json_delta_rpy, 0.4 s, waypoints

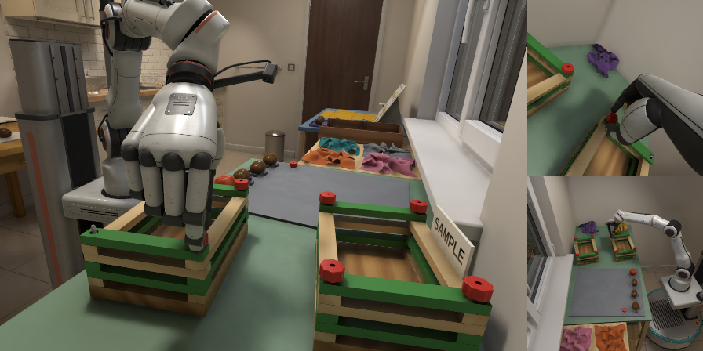R 531 -540 132, 0 0 -100, 19 -98 0, 16, tips 21 41 176, 24 93 177, 9 64 99, -14 59 88, -31 57 79. Base. Camera 689 -908 347, -18 93 -32, 98 20 4

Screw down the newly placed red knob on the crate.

{"arm": {"position": {"x": -0.1, "y": -0.1, "z": 0.1}, "grip": 0.00, "thumb": {"thumb_x": -15.0, "thumb_y": 13.4, "thumb_z": -0.6}, "index": {"index_x": 14.7, "index_y": -13.6, "index_z": -1.1}, "middle": {"middle_x": -0.1, "middle_y": -0.1, "middle_z": -0.8}, "ring": {"ring_x": -0.1, "ring_y": 0.1, "ring_z": -0.3}, "little": {"little_x": 0.0, "little_y": 0.5, "little_z": -0.5}}, "base": {"forward": 0.0, "left": -0.1, "turn_left": 0.0}}
